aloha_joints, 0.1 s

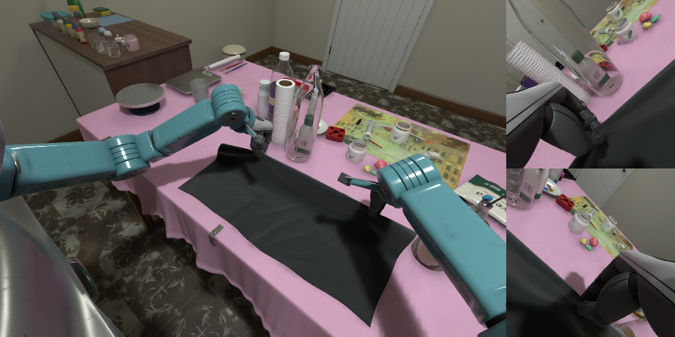R joints 103 42 -93 87 60 -60 51, 677 -221 74, 0 0 -100, 100 5 0, 0, tips 15 34 124, 17 47 124, 4 44 124. L joints 69 12 -41 88 18 -94 41, 660 106 73, 1 0 -100, -100 -5 -1, 0, tips 17 -36 123, 20 -50 124, 5 -46 125. Torso joints 167. Camera 226 -220 541, 55 45 -70, 64 -77 2
[1.198, 0.206, -0.709, 1.534, 0.308, -1.638, 0.723, 0.00, 0.017, -0.036, 0.123, 0.020, -0.050, 0.124, 0.005, -0.046, 0.125, 1.797, 0.726, -1.622, 1.519, 1.048, -1.041, 0.896, 0.00, 0.015, 0.034, 0.124, 0.017, 0.047, 0.124, 0.004, 0.044, 0.124, 0.167]

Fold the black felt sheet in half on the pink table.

[1.198, 0.207, -0.708, 1.534, 0.308, -1.638, 0.722, 0.00, 0.017, -0.052, 0.117, 0.020, -0.042, 0.120, 0.005, -0.041, 0.122, 1.797, 0.726, -1.623, 1.518, 1.049, -1.041, 0.895, 0.00, 0.017, 0.052, 0.117, 0.020, 0.035, 0.119, 0.005, 0.040, 0.122, 0.168]
